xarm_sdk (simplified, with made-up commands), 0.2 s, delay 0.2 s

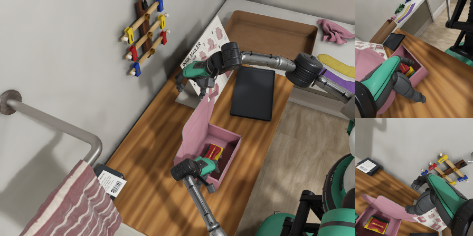R 623 -38 424, 8 1 -100, 100 2 8, 59, tips 15 10 125, 24 83 126, 6 84 125, -10 40 66, -21 39 60. L 488 95 127, -3 1 -100, 24 97 1, 96, tips 15 12 123, 23 -106 124, 7 -106 125, -10 -40 66, -21 -39 60. Base. Camera 290 599 1195, 32 -53 -79, -87 -48 -4
right.set_servo_cartesian([623.0, -38.5, 423.8, 175.3, -0.3, 91.0])
right.set_gripper_position(520)
right.move_thumb(14.8, 9.9, 124.6)
right.move_index(23.9, 83.5, 125.6)
right.move_middle(6.2, 83.8, 125.3)
right.move_ring(-9.7, 40.2, 65.8)
right.move_little(-21.2, 38.9, 59.6)
left.set_servo_cartesian([487.8, 95.1, 126.9, 179.7, -1.9, 166.1])
left.set_gripper_position(850)
left.move_thumb(15.4, 12.1, 122.7)
left.move_index(23.4, -105.6, 124.3)
left.move_middle(6.5, -106.4, 125.3)
left.move_ring(-9.7, -40.4, 66.1)
left.move_little(-21.2, -39.3, 59.8)
base.move(0.0, 0.0, 0.0)

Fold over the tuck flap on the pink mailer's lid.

right.set_servo_cartesian([622.9, -38.3, 403.8, 175.3, -0.4, 91.0])
right.set_gripper_position(490)
right.move_thumb(14.8, 12.9, 124.6)
right.move_index(23.9, 80.5, 125.6)
right.move_middle(6.2, 80.8, 125.3)
right.move_ring(-9.7, 40.3, 65.1)
right.move_little(-20.9, 38.9, 59.2)
left.set_servo_cartesian([497.8, 86.8, 123.2, 179.8, -1.5, 169.6])
left.move_thumb(15.4, 3.1, 124.7)
left.move_index(23.4, -102.6, 125.3)
left.move_middle(6.5, -103.4, 125.3)
left.move_ring(-9.7, -40.5, 66.2)
left.move_little(-20.7, -39.1, 59.9)
base.move(0.0, -0.2, 0.0)
